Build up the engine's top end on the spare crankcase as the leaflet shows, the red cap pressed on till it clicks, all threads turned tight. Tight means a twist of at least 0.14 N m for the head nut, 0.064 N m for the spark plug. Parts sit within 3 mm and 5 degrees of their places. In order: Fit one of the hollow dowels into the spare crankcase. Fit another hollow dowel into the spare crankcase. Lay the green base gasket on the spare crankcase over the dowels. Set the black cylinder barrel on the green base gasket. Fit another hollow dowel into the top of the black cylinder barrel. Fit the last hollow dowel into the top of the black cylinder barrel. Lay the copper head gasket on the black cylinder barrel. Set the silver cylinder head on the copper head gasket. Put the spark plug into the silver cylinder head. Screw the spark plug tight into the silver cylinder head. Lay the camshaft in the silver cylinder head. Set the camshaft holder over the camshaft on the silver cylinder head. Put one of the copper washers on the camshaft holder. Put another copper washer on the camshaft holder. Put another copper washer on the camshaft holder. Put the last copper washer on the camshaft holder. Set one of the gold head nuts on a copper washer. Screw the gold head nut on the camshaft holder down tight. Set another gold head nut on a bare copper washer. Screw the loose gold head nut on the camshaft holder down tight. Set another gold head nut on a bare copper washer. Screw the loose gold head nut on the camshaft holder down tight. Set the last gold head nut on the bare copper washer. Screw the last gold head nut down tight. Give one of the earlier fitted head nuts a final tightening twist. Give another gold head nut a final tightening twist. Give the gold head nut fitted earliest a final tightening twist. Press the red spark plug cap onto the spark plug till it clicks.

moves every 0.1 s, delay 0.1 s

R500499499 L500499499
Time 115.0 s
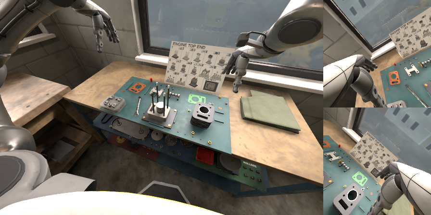C548 R565561341500600500518500598104t509490633i525612635m507613635r489613631e637536284 L443541379500600500483500402104t509510633i525388635m506387635r489387631e372537315 E510548

R500497499 L500497499
R500492499e500494501 L500492498e501494502
R500486499e500487500 L500485498e501486502
R500480498e500481500 L500479498e501481502
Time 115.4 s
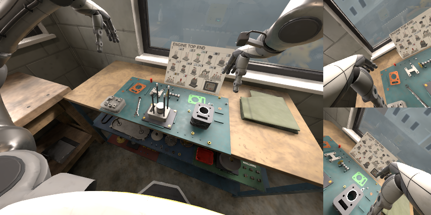C548 R565561342500600500518500598104t509490633i525612635m507613635r489613631e637536284 L443541379500600500482500402104t509510633i525388635m506387635r489387631e372537315 E510548

R500475498e499479501 L500475498e503479503
R500473499e499478501 L501474499e503478503
R501477499e499481501 L501477499e503481503
R501481499e500483501 L500480499e502483502
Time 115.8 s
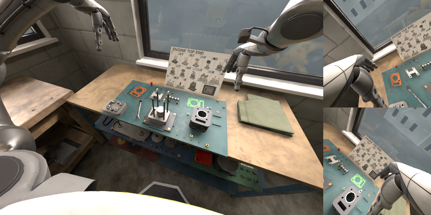C548 R565558342500600500518500598104t509490633i525612635m507613635r489613631e637534284 L443539379500600500482500402104t509510633i525388635m506387635r489387631e373536316 E510548

R500481498e500483501 L500480499e501482502
R500479498e500481501 L500479498e501481502
R500477498e500479501 L500477498e501479502
R500476499e499478501 L500476498e501478502
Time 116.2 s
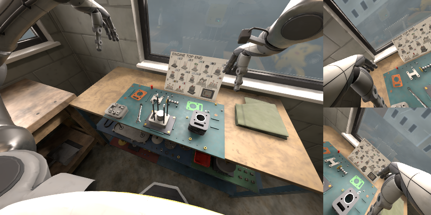C548 R565559341500600500518500598104t509490633i525612635m507613635r489613631e637535284 L443540379500600500482500402104t509510633i525388635m506387635r489387631e373537316 E510548

R500477499e499479501 L500477499e502478502
R500480499e500482501 L500480499e502482502
R500481499e500483501 L500481499e501483502
R500481498e500482501 L501480498e501481502
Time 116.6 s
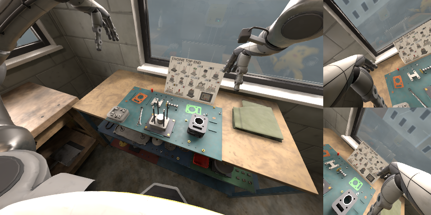C548 R565559342500600500518500598104t509490633i525612635m507613635r489613631e637535284 L443540379500600500482500402104t509510633i525388635m506387635r489387631e373536316 E510548

R500483498e501482500 L501483498e500481500
R501489498e500489500 L500489498e500488501
Re500498501
R500499499
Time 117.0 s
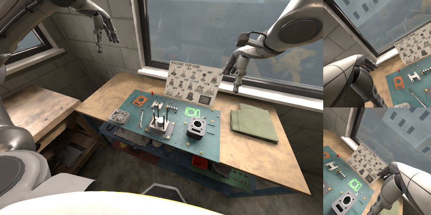C548 R565561341500600500518500598104t509490633i525612635m507613635r489613631e637536284 L443542379500600500483500402104t509510633i525388635m506387635r489387631e372537315 E510548

hold
hold
hold
B500502499
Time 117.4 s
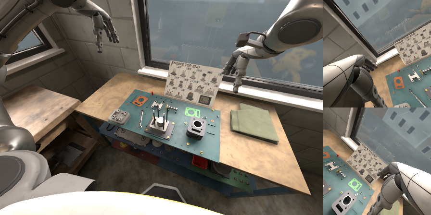C548 R565561341500600500518500598104t509490633i525612635m507613635r489613631e637536284 L443542379500600500482500402104t509510633i525388635m506387635r489387631e372537315 E510548

B499511493
B498525485
B498538477
B497549471
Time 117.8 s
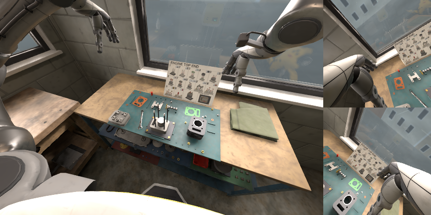C548 R564561341499600500518500598104t509490633i525612635m507613635r489613631e635536285 L443541379499600500482500402104t509510633i525388635m506387635r489387631e370537315 E510548

B497556467
B497558465
B497555466
B497550470
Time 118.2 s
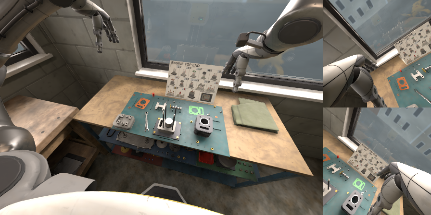C548 R565560341500600500518500598104t509490633i525612635m507613635r489613631e638536284 L443542379500600500482500402104t509510633i525388635m506387635r489387631e373537315 E510548

B498540476
B498527484
B499512493
hold
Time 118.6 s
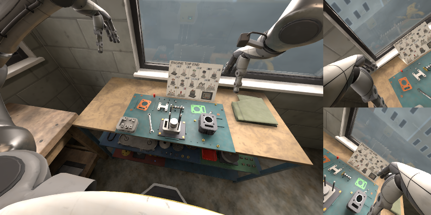C548 R566561341501600500518500598104t509490633i525612635m507613635r489613631e640536283 L444542379500600500482500402104t509510633i525388635m506387635r489387631e375537315 E510548

hold
hold
hold
hold
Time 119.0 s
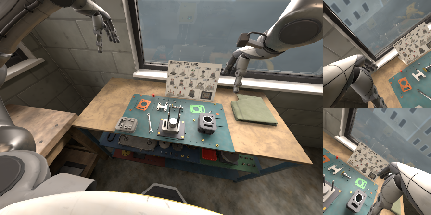C548 R565561341500600500518500598104t509490633i525612635m507613635r489613631e636536284 L443541379500600500483500402104t509510633i525388635m506387635r489387631e371537315 E510548

hold
hold
hold
E499500
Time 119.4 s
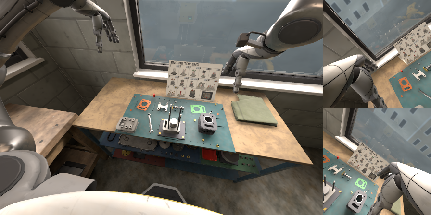C548 R565561341500600500518500598104t509490633i525612635m507613635r489613631e637536284 L443541379500600500482500402104t509510633i525388635m506387635r489387631e372537315 E510548

E487502
E470506
E457508
E462507
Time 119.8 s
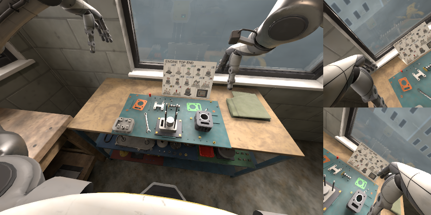C549 R555560347500600500508500600104t509490633i525612635m507613635r489613631e632536297 L430541373500600500492500400104t509510633i525388635m506387635r489387631e365537303 E505549

hold
hold
hold
hold
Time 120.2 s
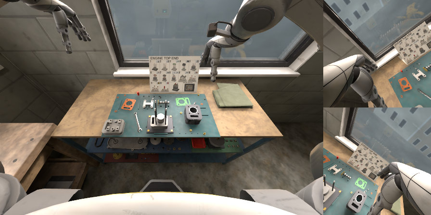C550 R545560352500600500500500600104t509490633i525612635m507613635r489613631e626535308 L418541367500600500500500400104t509510633i525388635m506387635r489387631e360537292 E500550

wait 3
Ri499500500m500497500
Ri497500500m499479497r499486501
Ri494500500m499449481r499458493
Ri493500499m500440454r500435465
Rm501458451r501446446
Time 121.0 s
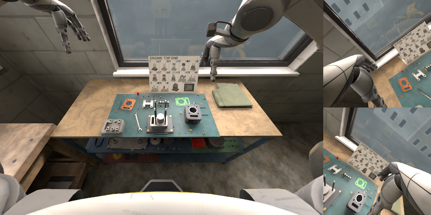C550 R545560352500600500500500600087t509490633i521612635m506576626r488584629e626535308 L418541367500600500500500400104t509510633i525388635m506387635r489387631e360537292 E500550

Rm501484465r502473452
hold
Rm500500495r501499492
Rm500500498r500500495
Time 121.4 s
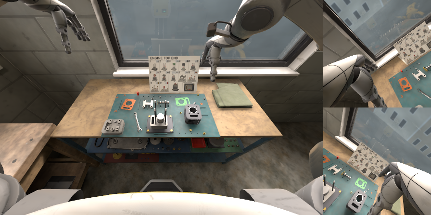C550 R545560352500600500500500600073t509490633i517612634m506547582r489543576e626535308 L418541367500600500500500400104t509510633i525388635m506387635r489387631e360537292 E500550

hold
hold
hold
R503507502500501501500t500503501i499497501
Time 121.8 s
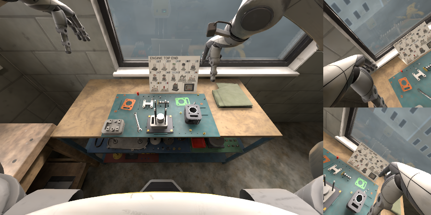C550 R545560352500600500500500600073t509490633i517612634m506547580r489543572e626535308 L418541367500600500500500400104t509510633i525388635m506387635r489387631e360537292 E500550

R506516506500503502500t501506501i499490502
R510528512500505504500t501509501i499487502
R514538517500506506500t502510500i500487501
R517546521500507508500t501509500i500490500
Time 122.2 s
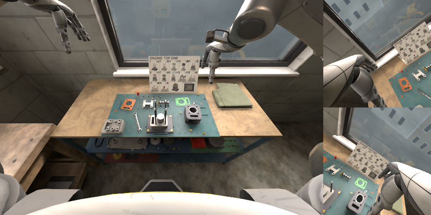C550 R547569356496600499505501600060t510497634i516601636m506547580r489543572e630542305 L418541367500600500500500400104t509510633i525388635m506387635r489387631e360537292 E500550

R519550523501508508500t501509500i500491500
R519553524501509508500t501509500i500491500
R518554523502509508500t501510500i500490500
R518553523502509508500t501509500i500490500
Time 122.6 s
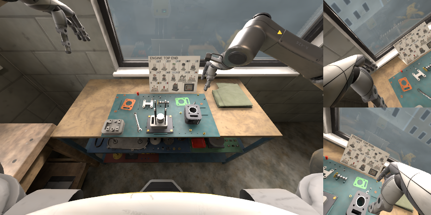C550 R554591366485599500517502599043t512509634i516589636m506547580r489543572e634555299 L418541367500600500500500400104t509510633i525388635m506387635r489387631e359537292 E500550

R519553524502509508500t501509500i500490500
R519553524503509508500t501509500i500490500
R518554524503509508500t501508500
R518554523503509508500t501508500i500493500
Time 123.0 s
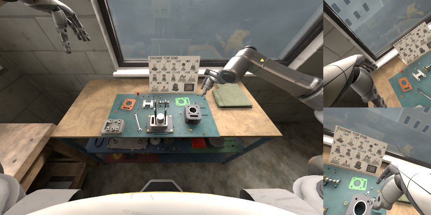C550 R562616378472596506530503595025t514521634i516576636m506547580r489543572e636568294 L418541367500600500500500400104t509510633i525388635m506387635r489387631e359537292 E500550

R518554523504509508500t501508500i500494499e495537492
R518553523504509508500t500502499i500493498
R518553523504508508500t501514496i502482495m500500498r500501497
R516549522504508507500t500501500i500499500m500500501r500501500
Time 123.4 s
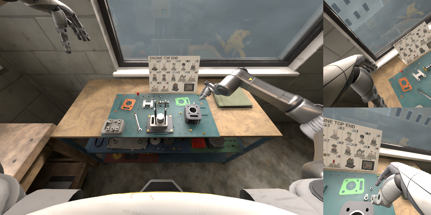C550 R568636388464592512540504592015t515527634i517570635m507547580r489543572e633582291 L418541367500600500500500400104t509510633i525388635m506387635r489387631e359536292 E500550

R515544519504508506500t500502501i499504501m500500501
R511533514504506504500t499497501i499506502m500500501r500500501
R507522509503504502500t500511497i501491497m500500497r500500498
R503510504t500501500i500502500m500500499r500499500
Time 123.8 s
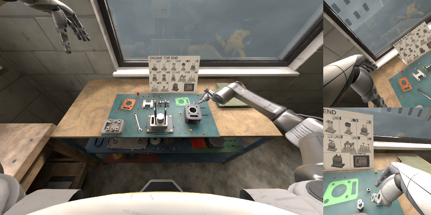C550 R574653395458589519547504588011t515530634i517568635m507547580r489544571e629590291 L418541367500600500500500400104t509510633i525388635m506387635r489387631e359536292 E500550

Rm500500501
R500499499501501500500i499508502m500500502
hold
hold
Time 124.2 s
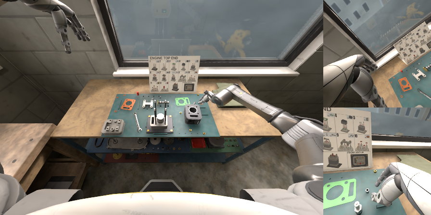C550 R574655396458588521549503587011t515531634i517570635m507547580r489543571e629591291 L418541367500600500500500400104t509510633i525388635m506387635r489387631e359536292 E500550

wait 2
R500498499
hold
R500498498
hold
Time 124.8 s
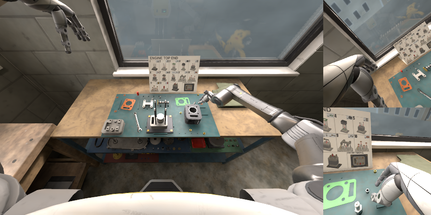C550 R574654396458588521549503587011t515531634i517570635m507547580r489543571e629591291 L418541367500600500500500400104t509510633i525388635m506387635r489387631e359536292 E500550

hold
hold
R496502502
R492506504
R488511507
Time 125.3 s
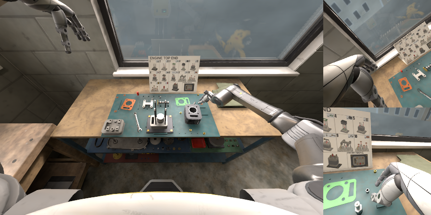C550 R573655397458588521549503587011t515531634i517570635m507547580r489543571e628592292 L418541367500600500500500400104t509510633i525388635m506387635r489387631e359536292 E500550

R487514508500499500500
R489513505
R494510502
R497505500
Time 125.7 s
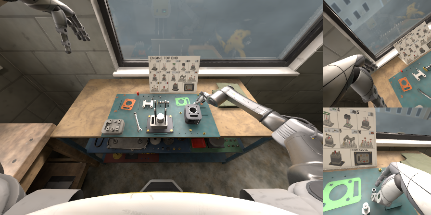C550 R569661400457588520548503588011t515531634i517570635m507547580r489543571e623596295 L418541367500600500500500400104t509510633i525388635m506387635r489387631e360536292 E500550

R500501499500501500500
hold
R500499499
hold
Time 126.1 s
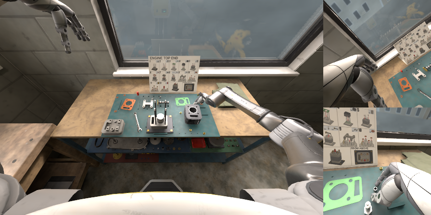C550 R568662400458588520549503587011t515531634i517570635m507547580r489543571e623596295 L418541367500600500500500400104t509510633i525388635m506387635r489387631e359536292 E500550

Rt501503500i500498500
Rt501505500i500497500
Ri500496500
Rt501504500i500496500
Rt500503500i500496500
